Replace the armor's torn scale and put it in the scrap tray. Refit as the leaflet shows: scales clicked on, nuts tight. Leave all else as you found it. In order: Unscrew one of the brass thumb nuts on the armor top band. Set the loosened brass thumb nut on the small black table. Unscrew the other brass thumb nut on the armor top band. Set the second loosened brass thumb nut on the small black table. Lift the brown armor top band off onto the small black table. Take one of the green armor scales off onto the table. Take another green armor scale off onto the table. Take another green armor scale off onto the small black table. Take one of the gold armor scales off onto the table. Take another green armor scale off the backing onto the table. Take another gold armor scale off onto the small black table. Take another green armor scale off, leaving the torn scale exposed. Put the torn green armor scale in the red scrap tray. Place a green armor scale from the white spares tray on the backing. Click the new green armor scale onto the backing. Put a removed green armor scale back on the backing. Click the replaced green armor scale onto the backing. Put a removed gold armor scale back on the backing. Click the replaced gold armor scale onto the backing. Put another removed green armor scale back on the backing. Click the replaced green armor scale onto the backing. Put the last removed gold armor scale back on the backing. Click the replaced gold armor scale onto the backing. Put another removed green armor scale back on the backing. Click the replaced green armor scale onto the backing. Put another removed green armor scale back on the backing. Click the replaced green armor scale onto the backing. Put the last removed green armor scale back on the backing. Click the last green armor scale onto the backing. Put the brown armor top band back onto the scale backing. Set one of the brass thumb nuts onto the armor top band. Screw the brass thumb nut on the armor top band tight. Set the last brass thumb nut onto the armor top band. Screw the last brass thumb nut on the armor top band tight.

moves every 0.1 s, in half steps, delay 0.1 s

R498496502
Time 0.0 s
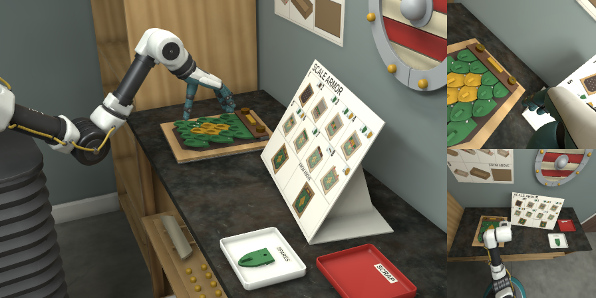C526 R480650616500600500588500548096t515488623i521606624m504606625r487607622l472604602e404655589

R498492502
R496482501e500484498
R496466499e497470495
R496452499500500498500e497454495
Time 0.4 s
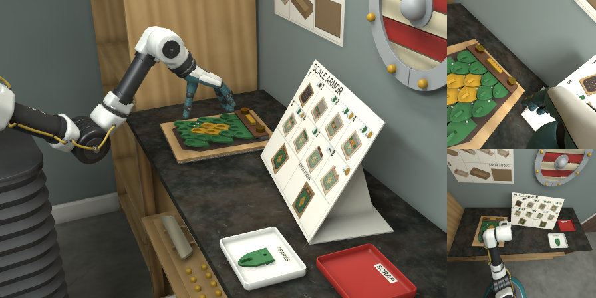C526 R480648616500600500588500548096t515488623i521606624m504606625r487607622l472604602e405654589

R496446501e499448496
R498444502e501446496
R498446502e501446496
R498452502e499452494
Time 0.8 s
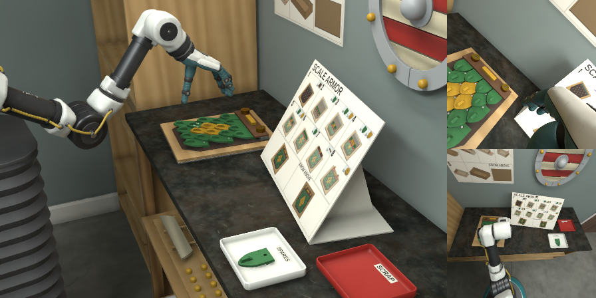C526 R479637616500600500588500548096t515488623i521606624m504606625r487607622l472604602e404644589

R498458502e497456493
R498460500e497456493
R498454500e499452496
R498452502e499452496
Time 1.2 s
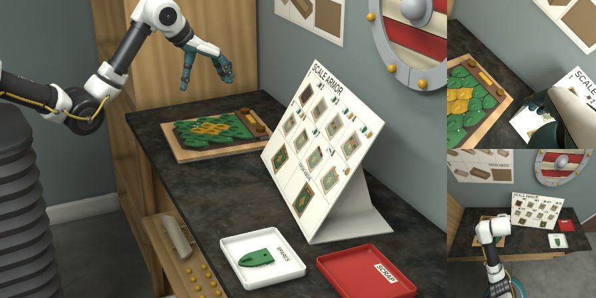C526 R480628616500600500588500548096t515488623i521606624m504606625r487607622l472604602e404634588

R496454501e499454496
R496458501e499456496
R498456502e499456496
R498458502e499456496
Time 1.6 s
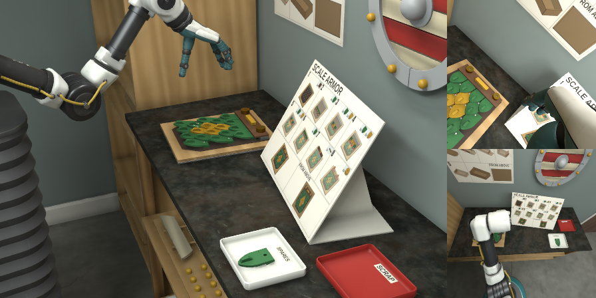C526 R479619616500600500588500548096t515488623i521606624m504606625r487607622l472604602e403625587

R498458502e499456496
R498464502e497460495
R496476499e497472495
R496490499
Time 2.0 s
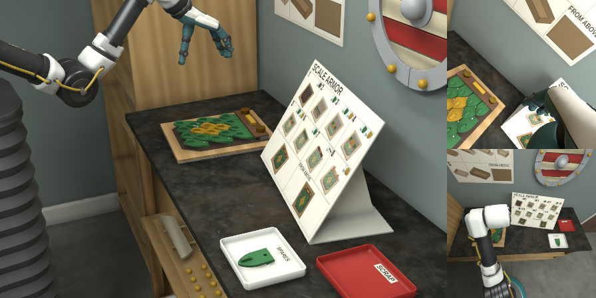C526 R480612616500600500588500548096t515488623i521606624m504606625r487607622l472604602e403616587

hold
hold
R498492502500500500500
hold
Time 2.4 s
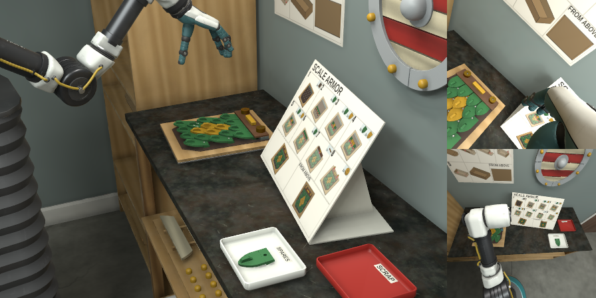C526 R480612616500600500588500548096t515488623i521606624m504606625r487607622l472604602e402615586

hold
R496496499
R499502496
R505510487500502500500
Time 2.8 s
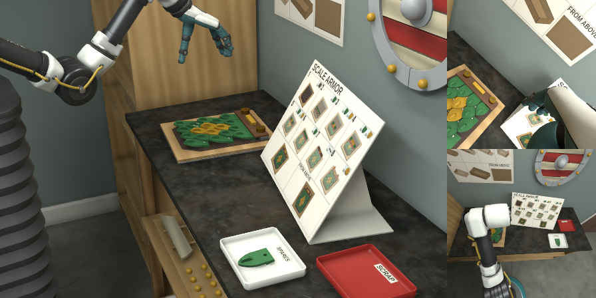C526 R480612616500600500588500548096t515488623i521606624m504606625r487607622l472604602e402615586

R512518476500504500500
R518526465502506498500
R521536452503508497500
R524542442503510497500
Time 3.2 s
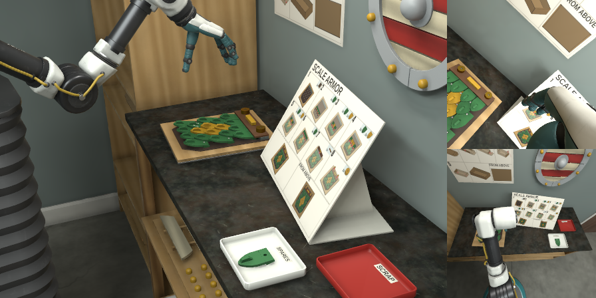C526 R483617610500600501589499545096t515488623i521606624m504606625r487607622l472604602e403618582

R524546432501510496500
R524550423501510496500
R524550415501510496500
R521550406501510494500
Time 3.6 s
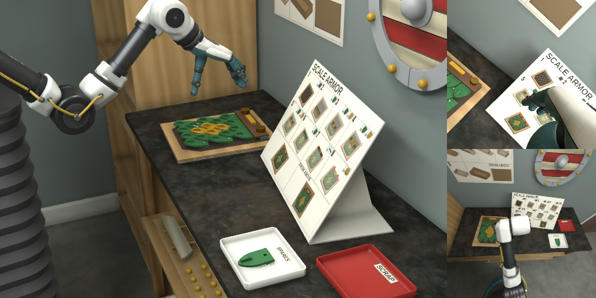C526 R489627595503600502592496539096t515488623i521606624m504606625r487607622l472604602e404625569

R516550403501508494500
R511546400499508494500
R507540399499506494500
R502532402499504494500
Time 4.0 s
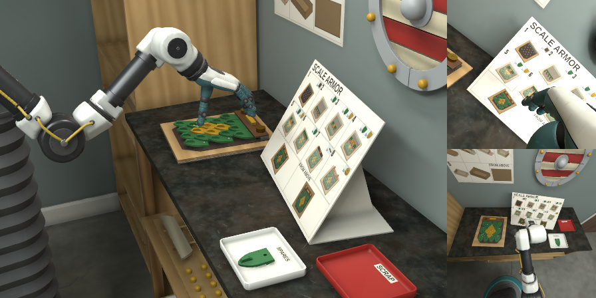C526 R493639572507600502594492533096t515488623i521606624m504606625r487607622l472604602e402633541

R495526406499502494500
R489520411497500493500
R486516419
R482510428498496498500
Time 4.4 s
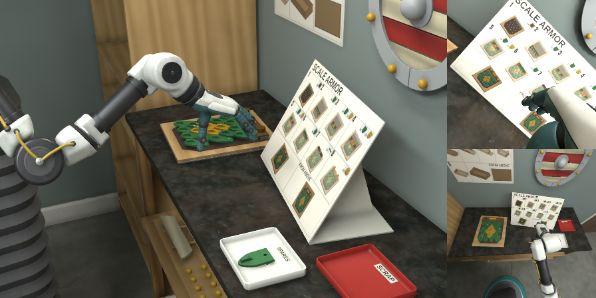C526 R492644556511599501594489532096t515488623i521606624m504606625r487607622l472604602e399634522

R477506437498494500500
R473504449498492502500
R472500461499490504500
R470500469499490504500
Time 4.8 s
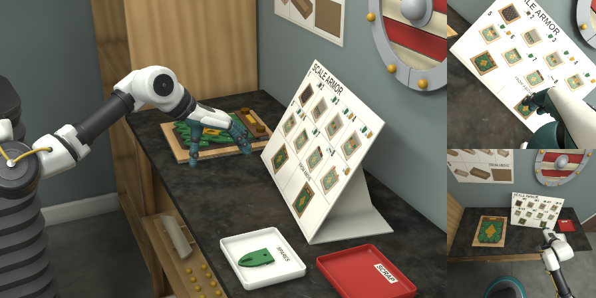C526 R488646543511599500592490537096t515488623i521606624m504606625r487607622l472604602e394626499

R470498477499490506500
R471500485498492508500
R471498491500492508500
R472500496500492508500
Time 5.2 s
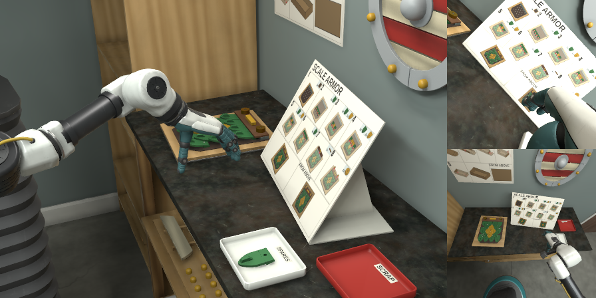C526 R482646538507600500590494543096t515488623i521606624m504606625r487607622l472604602e392615484

R474500498500492508500
R477500501501494506500
R481500502499494506500
R485500503499496504500
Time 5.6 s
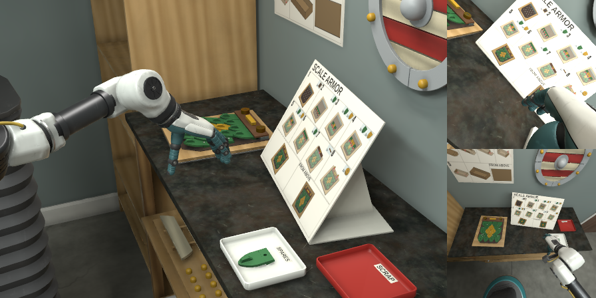C526 R476647538502600500588498547096t515488623i521606624m504606625r487607622l472604602e391605476

R491500502
R495498503500500502500
hold
hold
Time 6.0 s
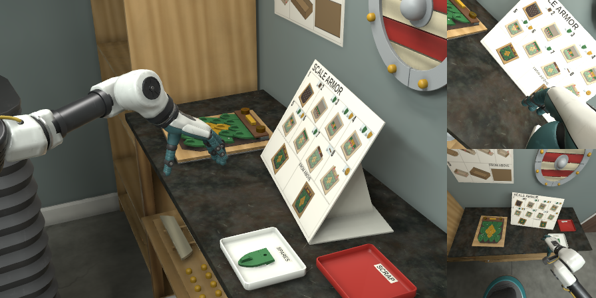C526 R475647538500600500588500548096t515488623i521606624m504606625r487607622l472604602e392602474

hold
hold
hold
R499496504
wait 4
Ri501500500r500489501l500498501
Ri502500500m501500500r500458494l502476507
Rm502500500r502436467l506446496
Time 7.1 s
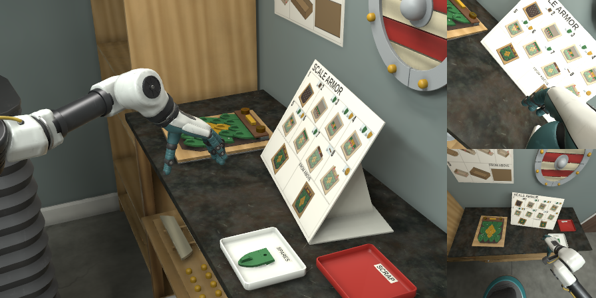C526 R475647538500600500588500548096t515488623i522605624m504606625r487600622l472603603e392602474

Ri502500500m502500500r503448447l507438468
Rr502476456l504462454
Rl502488462
Rl500500484
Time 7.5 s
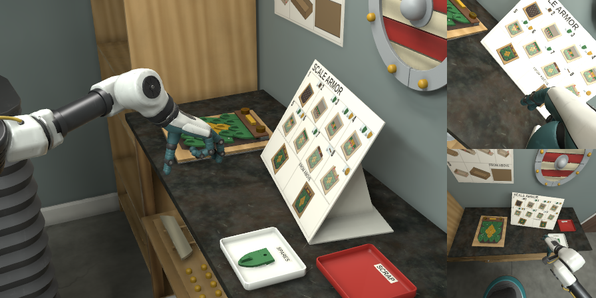C526 R475647538500600500588500548096t515488623i524605624m506606625r490540572l478538570e392602474

Rr500501495l501500495
Rr500500498 B502502502
Rr500500498 B508509507
R501496506r500500498l500500499 B517517513
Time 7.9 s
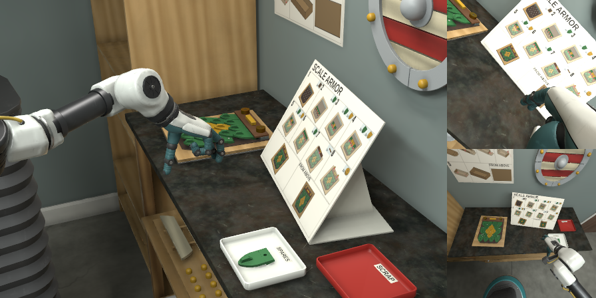C526 R475647539500600500587500549096t515488623i524605624m506606625r490540568l479539560e392602475

Rr500500498 B525526520
B532534526
B538541531
B543547535
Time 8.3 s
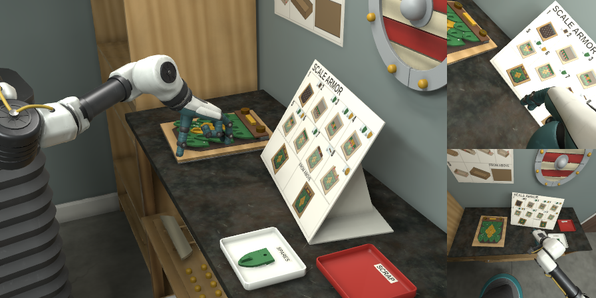C526 R482646569500600500584500555096t515488623i524605624m506606625r490540566l479539559e404604500

B544549536
B546551538
B546551539
B544548537
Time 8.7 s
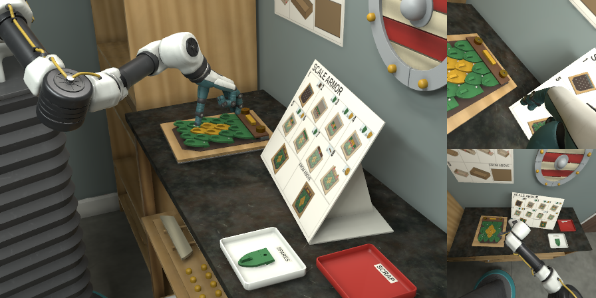C526 R488647607500600500578500563096t515488623i524605624m506606625r490540566l479539559e415602525

B540543533
B535538529
B529532524
B522523518
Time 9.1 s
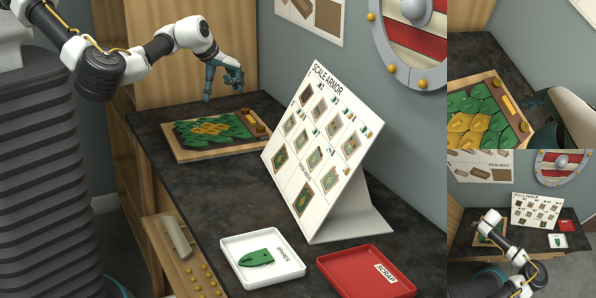C526 R490647645500600499572501570096t515488623i524605624m506606625r490540566l479539559e426602558

B514514511
hold
hold
hold
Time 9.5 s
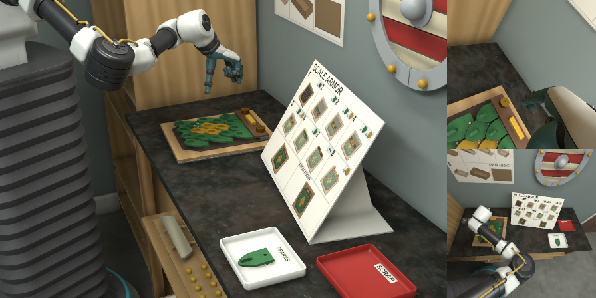C526 R490647656500600499570501572096t515488623i524605624m506606625r490540566l479539559e429600570

hold
hold
hold
hold
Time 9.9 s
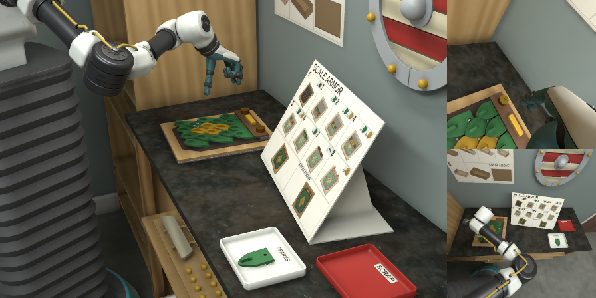C526 R489647655500600500570500572096t515488623i524605624m506606625r490540566l479539559e429602570

hold
hold
hold
hold
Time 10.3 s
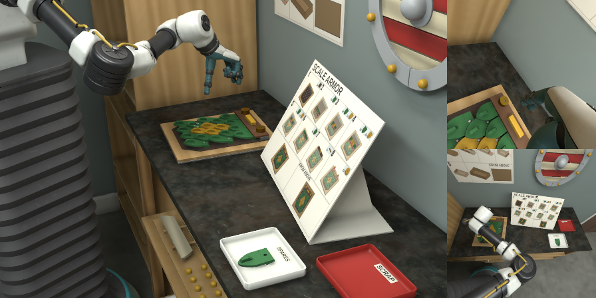C526 R490647655500600500570500572096t515488623i524605624m506606625r490540566l479539559e429602570

E490508
E465528
E433553
E408573
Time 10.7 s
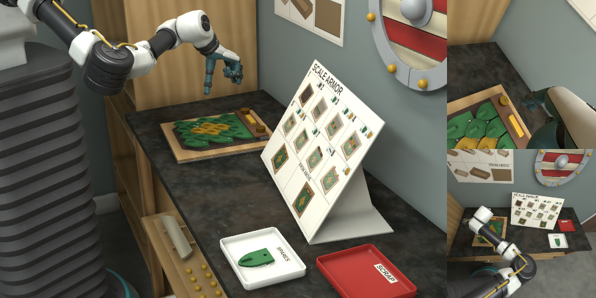C526 R490647655500600500570500572096t515488623i524605624m506606625r490540566l479539559e429602570

E401579
E417566
hold
hold
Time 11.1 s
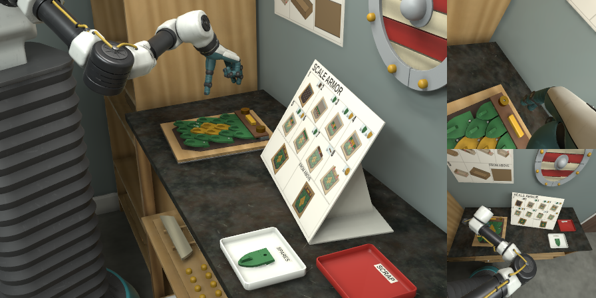C526 R490647655500600500570500572096t515488623i524605624m506606625r490540566l479539559e429602570

hold
hold
hold
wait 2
R506496510500520500500t500508501i500489501m500492500
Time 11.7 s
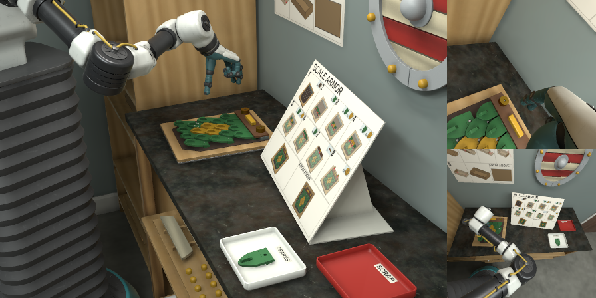C526 R490647655500600500570500572096t515488623i524605624m506606625r490540566l479539559e429602570

R512494518500542500500t500512501i500485501m500488500
R514500528500556500500t500513501i500487500m500488500
R514510528498560500500t500512500i500489500m500488500
R516518530498564500500t500513500i500488500m500488500
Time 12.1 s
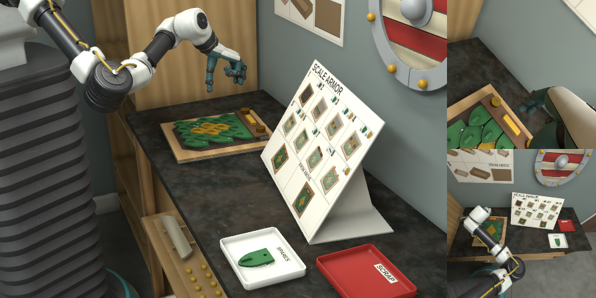C526 R492646658500600500585500553079t515499624i524591625m506595625r490540566l479539559e424620583

R518522532498570500500t500513500i500487500m500488500
R518524532498574500500t500512500i500489500m500488500
R518526534498578500500t500509500i500495500m500490500
R520524532498578498500t500503500i500497500m500495500
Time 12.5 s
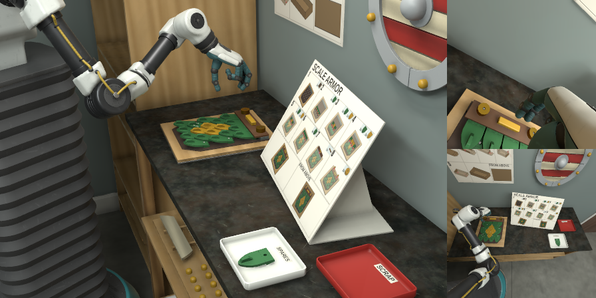C526 R496651664499600500600501508050t515514624i524577625m506581625r490540566l479539559e416637615

R520524534498576498500t500502500m500497500
R518526534498578498500t500502500i500497500m500498500
R518526532498576500500t501512498i499493499m500493498r500501498l500501498
R518526532500576500500t500504500i500498500m500498500r500501500l500501500
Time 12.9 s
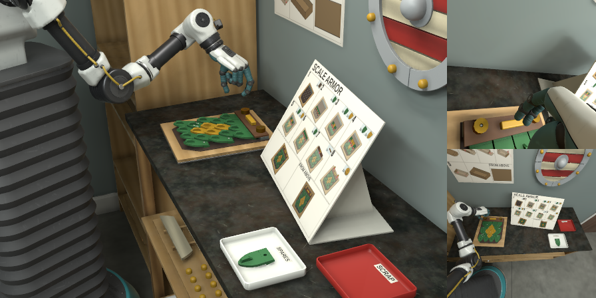C526 R500658671500600500586500449039t515519624i524573625m506574625r490540566l479539559e416634644

R518526530500574498500t500499500i500502500m500501500l500500501
R516528528498568498500r500500501
R514532522498558500500i500503500
R508528516500542500500
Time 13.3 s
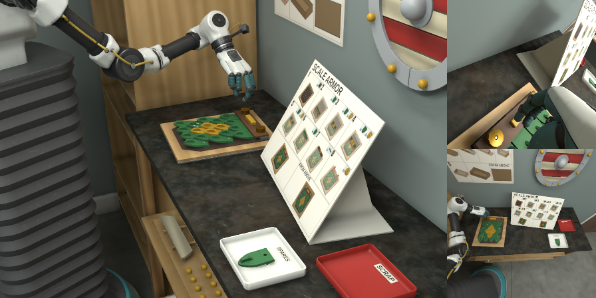C526 R504663677500600500556500417037t515521624i524573625m506573625r490541566l478539560e421625656

R502516506500522500500
hold
hold
R496496500
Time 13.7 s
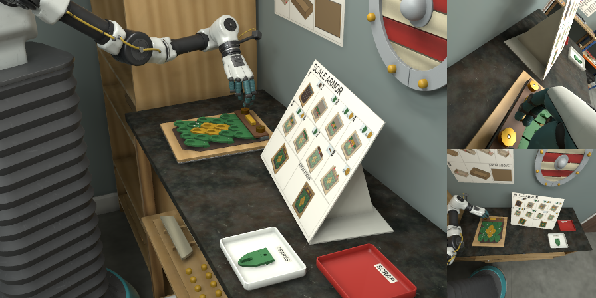C526 R506667679499600500538500408039t515520624i524574625m506574625r490541566l478539560e426617662

hold
R498506500502500498500t500501500i500499500m500499500
R500516498t500502500i500497500m500498500
R500524498t500505500i500498500r500500499l501500499
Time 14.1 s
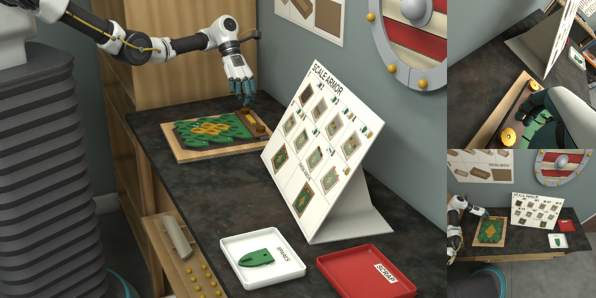C526 R506669679500600500539500408038t515520624i524574625m506573625r490541566l478539560e426618661

R498522500t500503500i500497500m500497500r500499500l501500500
R496518500t500504500
R496514500t500502500i500497500m500497500
R498506500500498500500t500503500i500496500m500496500
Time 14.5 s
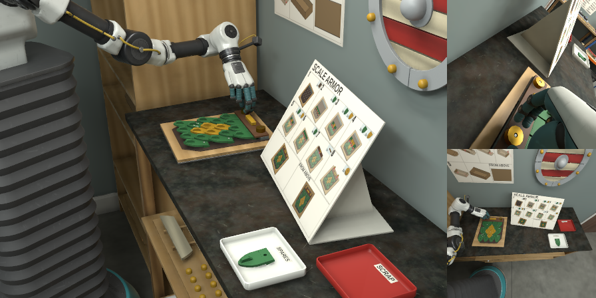C526 R506673679500600500539500408031t515524624i524571625m506571625r490540566l479539560e426618662

R498500500t500503500i500496500m500496500r500501500
R498496500500498500500t500504500i500496500m500496500
R496496500500498500500t500504500i500496500m500496500
Rt500499500i500495500m500496500
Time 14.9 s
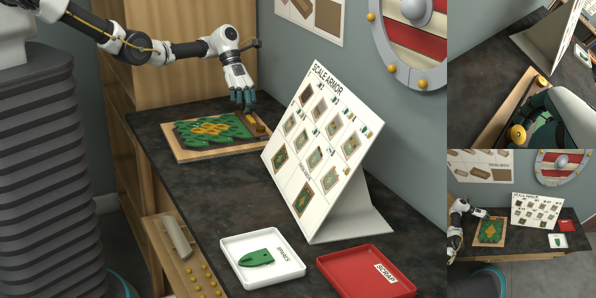C526 R506675679500600501540500408024t515527624i524566625m506566625r490540566l479539560e426617662

R496496498500496498500t500502500i500499500m500499500
Rt500510497i499496498m500496498r500500498l500500498
R496496500500494500500t501519495i499493498m500494497r500500497
R498496502500470500500t502521493i499492497m500492496l501500497
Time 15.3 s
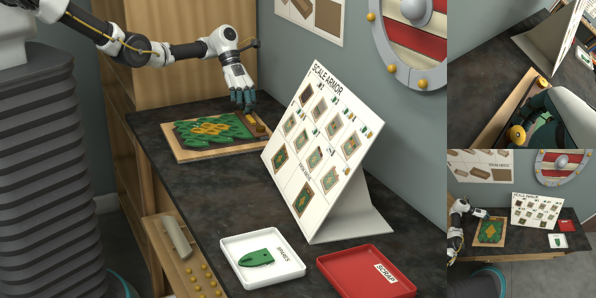C526 R506675679501600501542500409021t515528624i524565625m506564625r490540565l479539559e425619661

R498496500500438500500i499490497m500492497r500500497
R498496498500416498500m500491497r500500497l501501497
R498496500500404498500t502518494
R500496500500396498500r500500497l500500498
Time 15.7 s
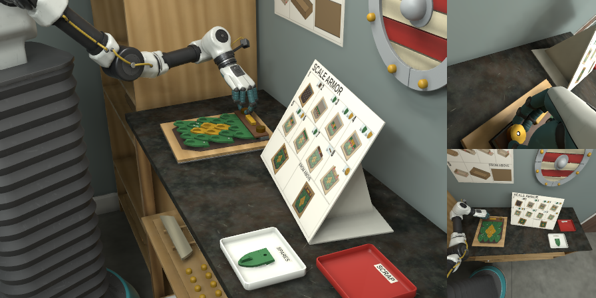C526 R506675679500600501571500430019t516530624i524565625m506564625r490540562l479539556e419628653

R500496500500392500500l500500498
R498496500500392500500r500501497l500500498
R498496502500392498500
R498496502500392498500t501519494r500501498l500501498
